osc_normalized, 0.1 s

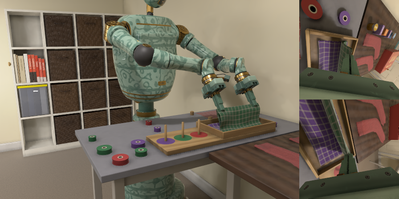R 580 -57 903, 55 -15 -82, 79 -21 57, 2. L 625 138 901, 53 -14 -83, 81 -21 55, 2. Base. Camera 1175 -952 1155, -75 63 -20, 64 76 -2

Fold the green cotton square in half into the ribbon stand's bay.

[-0.032, 0.011, -0.028, -0.002, -0.022, 0.001, 1.00, -0.036, 0.009, -0.029, -0.002, -0.021, -0.002, 0.93, 0.000, 0.000, 0.000]
